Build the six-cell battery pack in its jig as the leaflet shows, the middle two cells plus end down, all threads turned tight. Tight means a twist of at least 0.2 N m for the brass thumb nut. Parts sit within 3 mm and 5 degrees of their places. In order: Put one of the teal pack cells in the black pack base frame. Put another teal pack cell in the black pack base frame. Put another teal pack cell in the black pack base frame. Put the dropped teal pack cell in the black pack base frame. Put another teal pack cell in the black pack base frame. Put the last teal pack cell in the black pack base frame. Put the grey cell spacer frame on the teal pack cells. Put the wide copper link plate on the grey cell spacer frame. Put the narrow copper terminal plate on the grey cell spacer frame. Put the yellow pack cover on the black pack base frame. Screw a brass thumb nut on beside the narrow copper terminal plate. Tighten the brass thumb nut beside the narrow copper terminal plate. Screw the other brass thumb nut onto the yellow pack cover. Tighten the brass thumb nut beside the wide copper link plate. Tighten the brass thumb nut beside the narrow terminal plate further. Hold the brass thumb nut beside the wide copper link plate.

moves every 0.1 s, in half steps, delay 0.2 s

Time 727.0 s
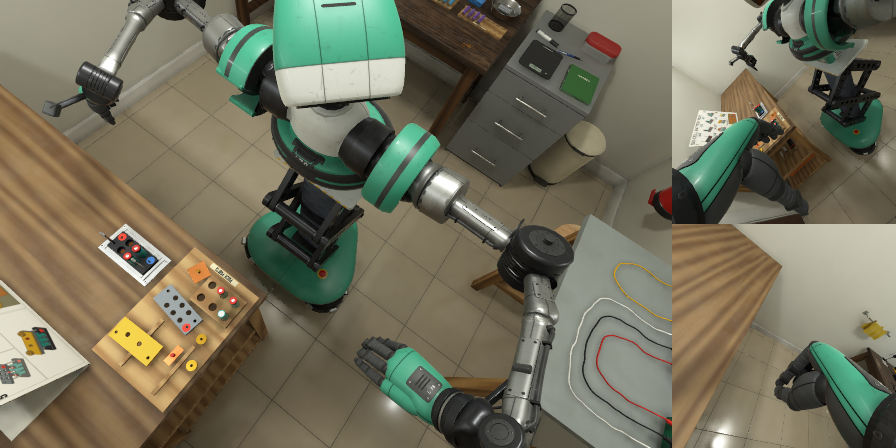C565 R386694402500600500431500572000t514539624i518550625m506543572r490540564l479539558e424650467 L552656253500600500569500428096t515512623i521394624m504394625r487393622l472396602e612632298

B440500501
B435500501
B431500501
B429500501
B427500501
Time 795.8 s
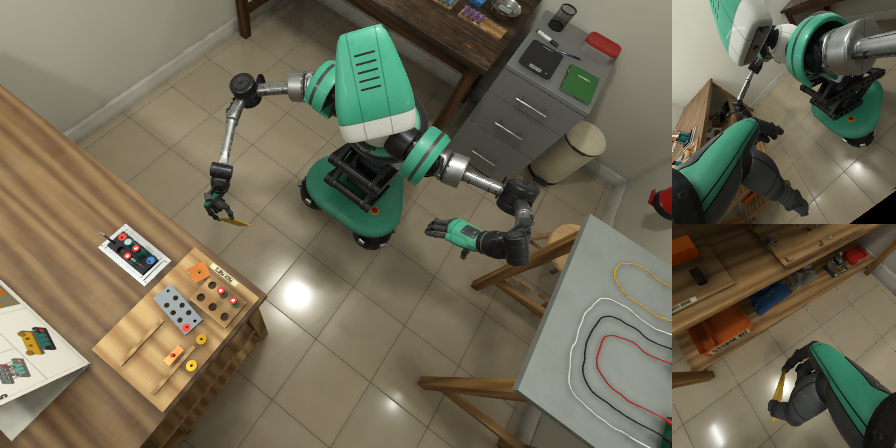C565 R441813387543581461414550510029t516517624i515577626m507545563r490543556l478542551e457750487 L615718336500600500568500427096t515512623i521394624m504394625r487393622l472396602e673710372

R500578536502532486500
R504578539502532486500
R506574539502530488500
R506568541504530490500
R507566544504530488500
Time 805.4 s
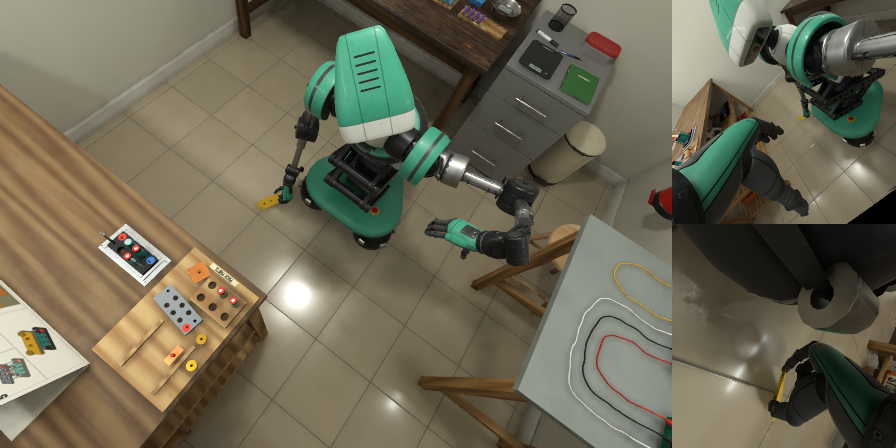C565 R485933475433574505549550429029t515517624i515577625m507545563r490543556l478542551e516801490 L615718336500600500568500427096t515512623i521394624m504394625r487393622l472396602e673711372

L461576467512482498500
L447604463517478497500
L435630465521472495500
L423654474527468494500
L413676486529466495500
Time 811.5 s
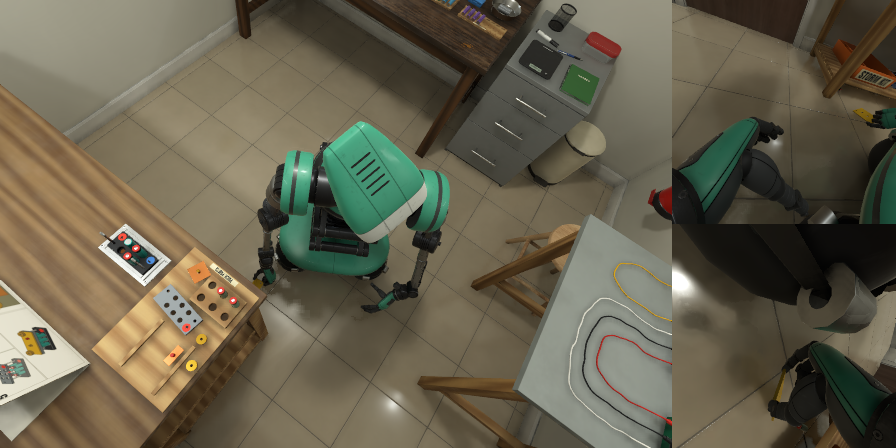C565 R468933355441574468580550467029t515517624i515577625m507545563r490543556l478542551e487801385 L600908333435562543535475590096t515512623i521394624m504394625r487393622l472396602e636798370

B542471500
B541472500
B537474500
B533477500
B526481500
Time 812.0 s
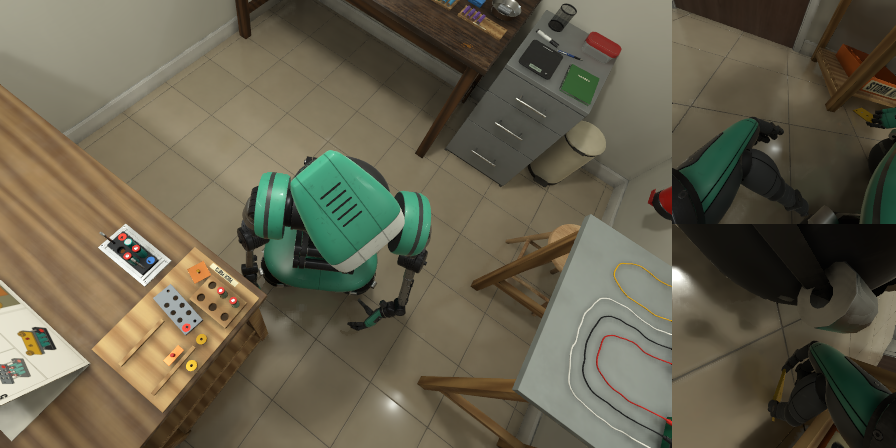C565 R450933333441574468580550467029t515517624i515577625m507545563r490543556l478542551e467801362 L582908311435562543536475590096t515512623i521394624m504394625r487393622l472396602e616798346

B520486500
B512492500
hold
hold
hold
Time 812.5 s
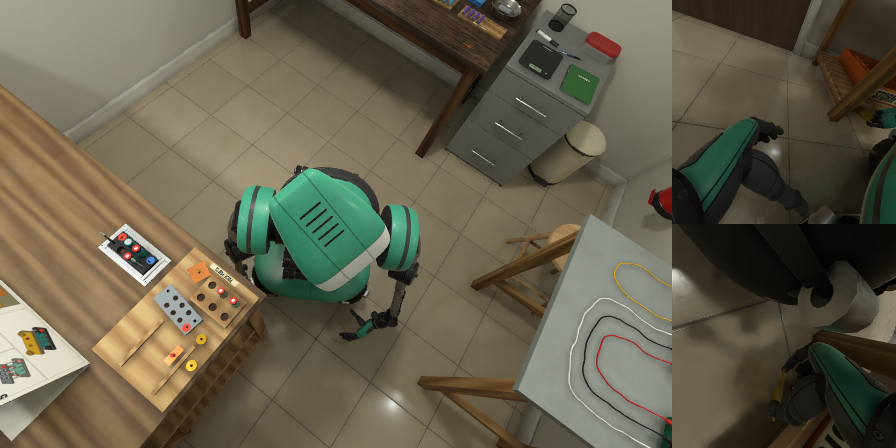C565 R443933325441574468580550467029t515517624i515577625m507545563r490543556l478542551e460801354 L575908303435562544536474590096t515512623i521394624m504394625r487393622l472396602e609798338

hold
R499500494502496502500
R496498485501492504500
R495498481503490505500
R497500483504490503500
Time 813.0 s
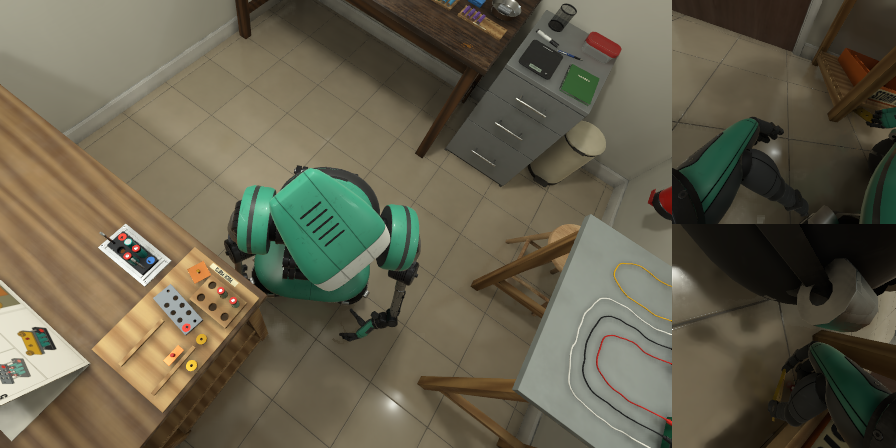C565 R443933324440573467580551469029t515517624i515577625m507545563r490543556l478542551e460801354 L575908303435562543536475590096t515512623i521394624m504394625r487393622l472396602e609798338

R503500484502492502500
R510500487498496500500
R516500490498498498500
R518500491
R522500491498498498500
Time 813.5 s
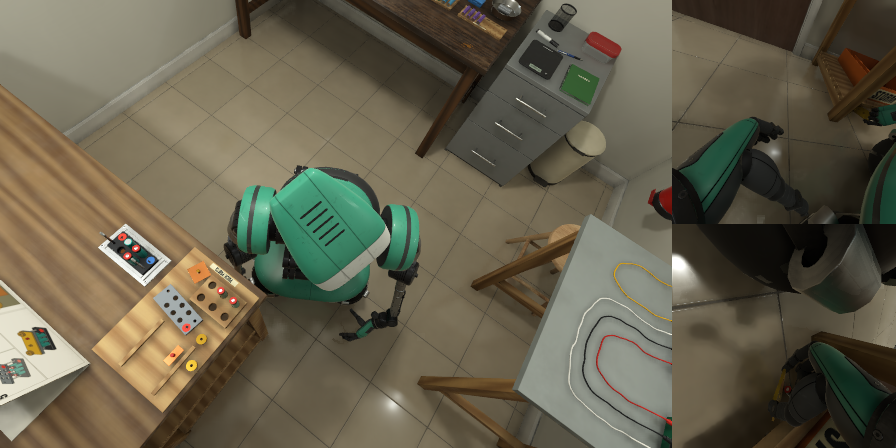C565 R444933320441573464581553474029t515517624i515577625m507545563r490543556l478542551e460801351 L575908303435562543536475590096t515512623i521394624m504394625r487393622l472396602e609798338

R523500494497498495500
R521500495499496496500
R517500497498494498500
R509500497
hold
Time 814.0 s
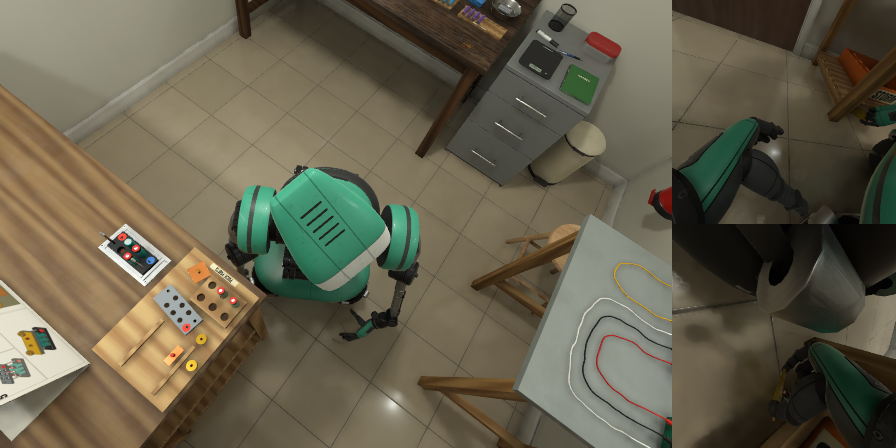C565 R449933318444574462583550476029t515517624i515577625m507545563r490543556l478542551e462801351 L575908303435562543536475590096t515512623i521394624m504394625r487393622l472396602e609798338

hold
hold
hold
hold
hold
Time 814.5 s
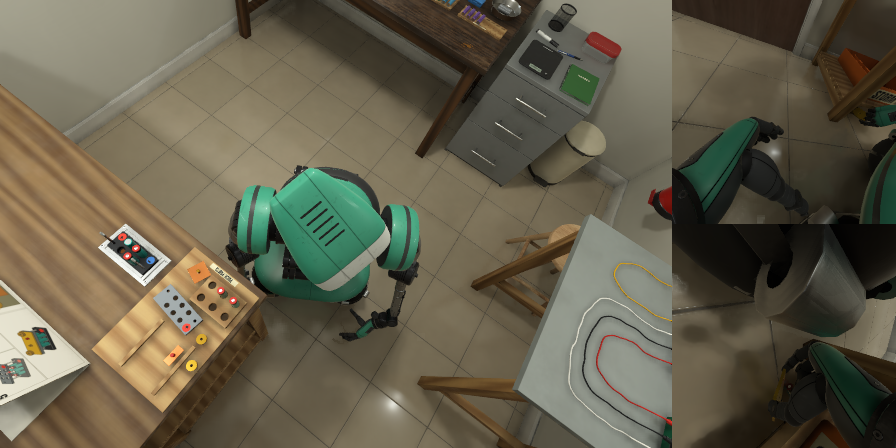C565 R450933318445574461584550476029t515517624i515577625m507545563r490543556l478542551e462801350 L575908303435562543536475590096t515512623i521394624m504394625r487393622l472396602e609798338

hold
hold
hold
hold
hold
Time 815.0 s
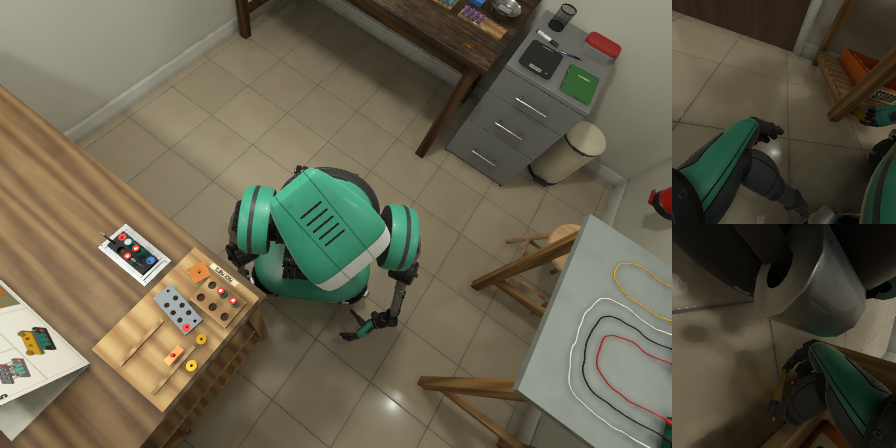C565 R450933318445574461584550476029t515517624i515577625m507545563r490543556l478542551e462801350 L575908303435562543536475590096t515512623i521394624m504394625r487393622l472396602e609798338

hold
R510500500500494500500
R519500497500488502500
R525500494500484502500
R528498492500480502500
R530498491500478500500
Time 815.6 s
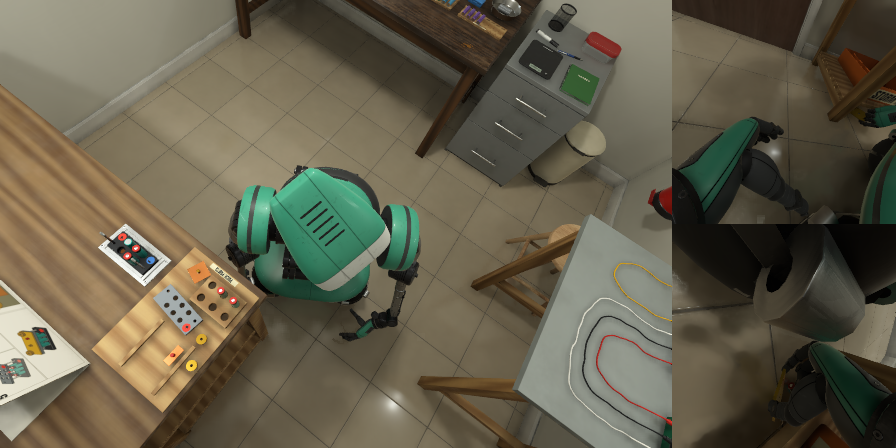C565 R452933317446573458584550480029t515517624i515577625m507545563r490543556l478542551e462801350 L575908303435562543536475590096t515512623i521394624m504394625r487393622l472396602e609798338

R528500492500480500500
R523500494500486500500
R517498495500490500500e495500495
Re493498495
hold
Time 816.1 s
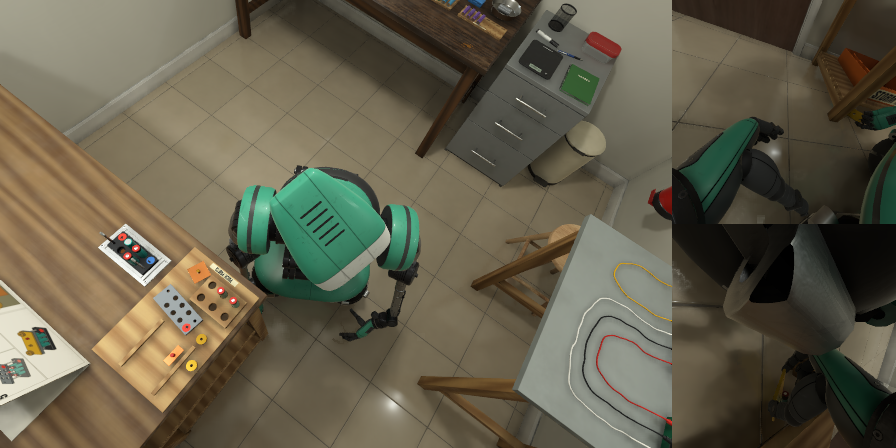C565 R460933315454573450586551495029t515517624i515577625m507545563r490543556l478542551e463801350 L575908303435562543536475590096t515512623i521394624m504394625r487393622l472396602e609798338

hold
hold
R500500500
hold
hold
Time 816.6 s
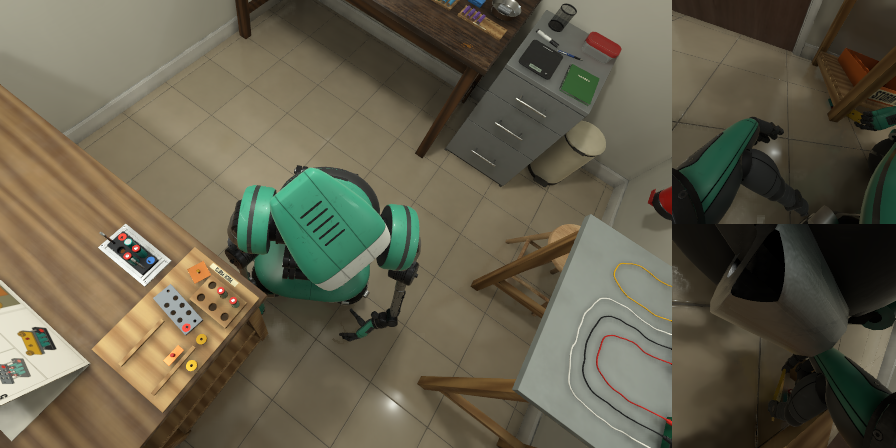C565 R460933315455573449586551496029t515517624i515577625m507545563r490543556l478542551e462801349 L575908303435562543536475590096t515512623i521394624m504394625r487393622l472396602e609798337

hold
hold
hold
hold
hold
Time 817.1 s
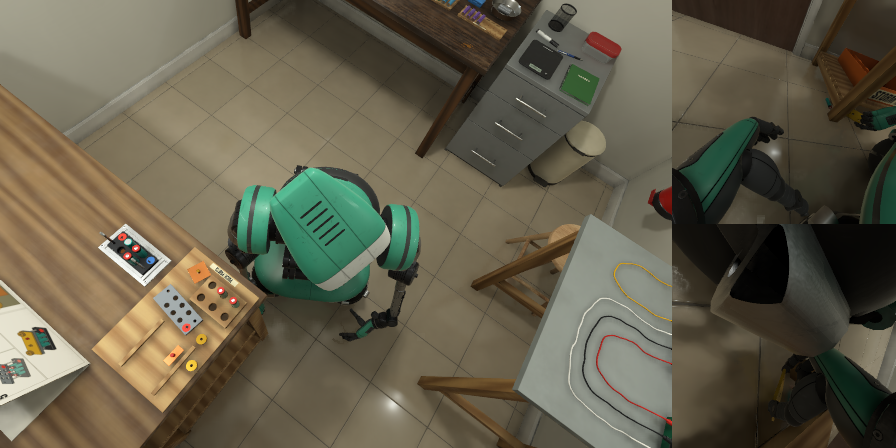C565 R460933315455573449586551496029t515517624i515577625m507545563r490543556l478542551e462801349 L575908303435562543536475590096t515512623i521394624m504394625r487393622l472396602e609798338

hold
hold
R497498504499494504500
R495498507501486508500
R494498511500482512500
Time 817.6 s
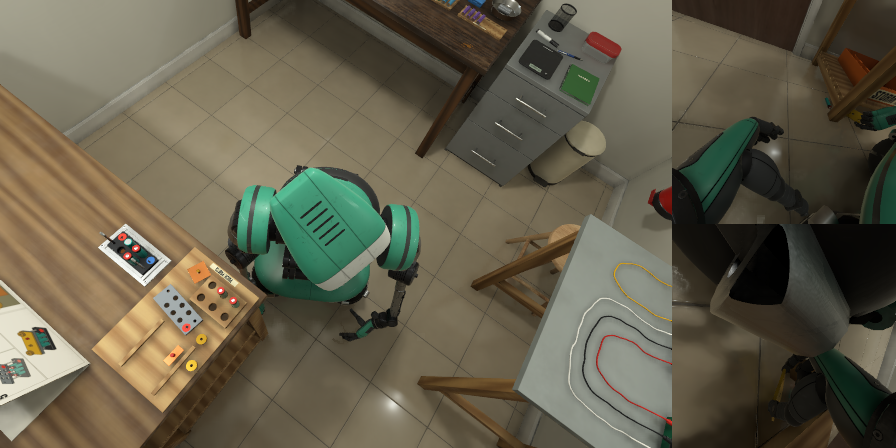C565 R460933315455573449586551496029t515517624i515577625m507545563r490543556l478542551e462801349 L575908303435562543536475590096t515512623i521394624m504394625r487393622l472396602e609798338

R494500513500478514500
R494502515502476514500
R494502513502476514500e496500499
R494504513502478514500e501502494
R492504513500478512500
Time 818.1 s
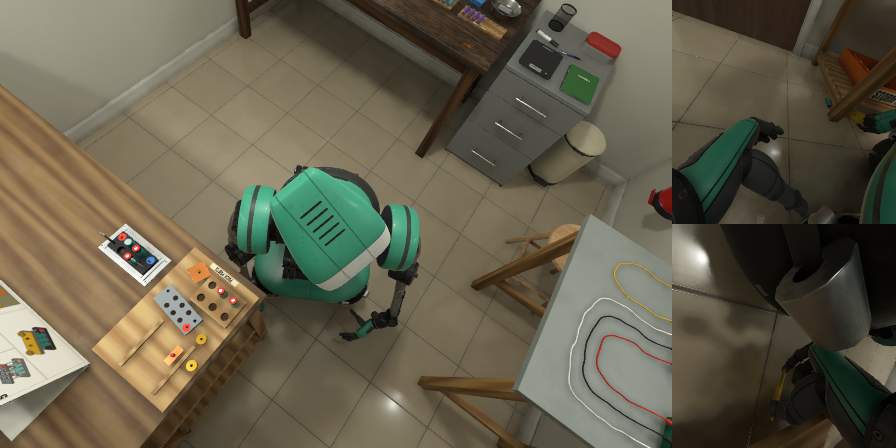C565 R459933318457568441579560512029t515517624i515577625m507545563r490543556l478542551e461801352 L575908303435562543536475590096t515512623i521394624m504394625r487393622l472396602e609798338

R494504511500480510500
R494502509500484510500
R497500504
R500500502
hold
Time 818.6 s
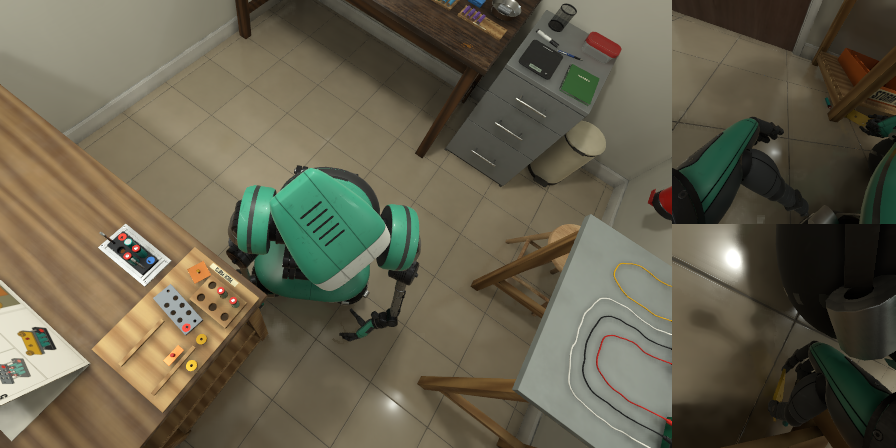C565 R457934320461564434570567524029t515517624i515577625m507545563r490543556l478542551e463801350 L575908303435562543536475590096t515512623i521394624m504394625r487393622l472396602e610798338

hold
R504500488
R510498475
R517496460500502500500
R517496454498504500500
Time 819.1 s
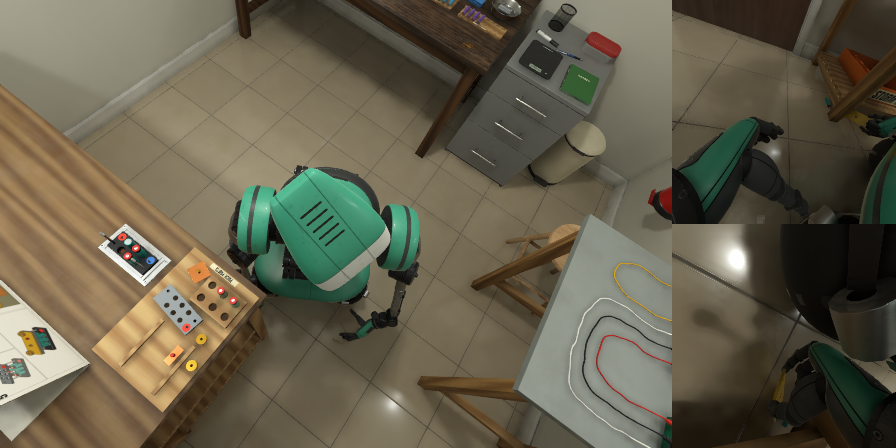C565 R457934320461564434569568525029t515517624i515577625m507545563r490543556l478542551e464802350 L575908303435562543536475590096t515512623i521394624m504394625r487393622l472396602e610798338

R523496447498504498500
R520496453
R513496468
hold
hold
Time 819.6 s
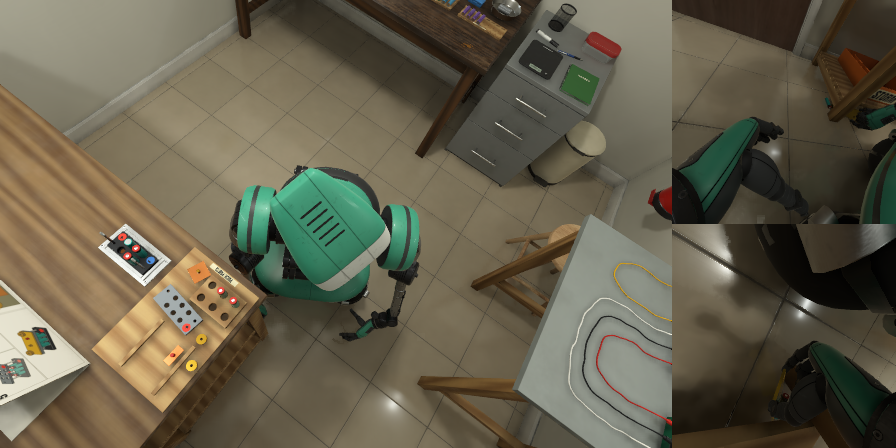C565 R463933308460564434570567523029t515517624i515577625m507545563r490543556l478542551e466802344 L575908303435562543536475590096t515512623i521394624m504394625r487393622l472396602e610798338

hold
hold
hold
hold
hold
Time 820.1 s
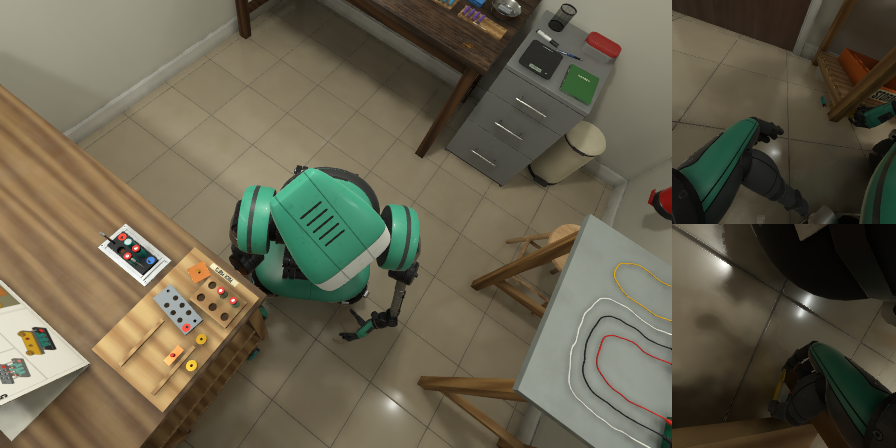C565 R463933306460564434570567523029t515517624i515577625m507545563r490543556l478542551e466802344 L575908303435562543536475590096t515512623i521394624m504394625r487393622l472396602e609798338

hold
hold
R500500500
hold
hold
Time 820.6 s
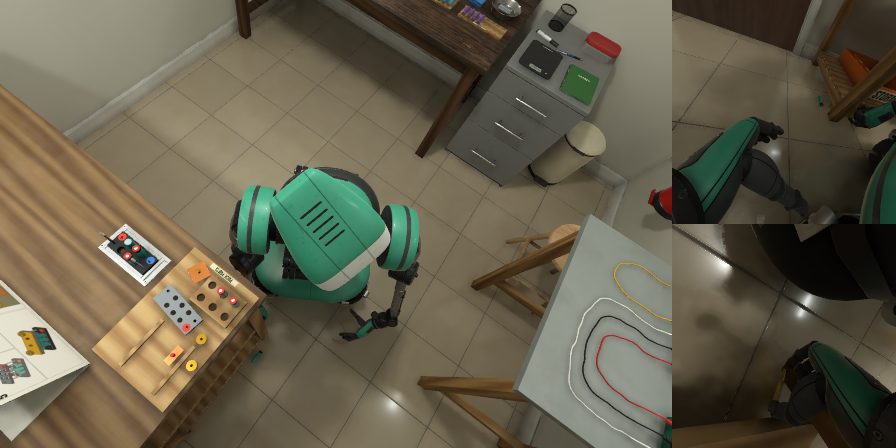C565 R463933306460564434570567523029t515517624i515577625m507545563r490543556l478542551e466802344 L575908303435562543536475590096t515512623i521394624m504394625r487393622l472396602e610798338

hold
hold
hold
B492497500
B479493500
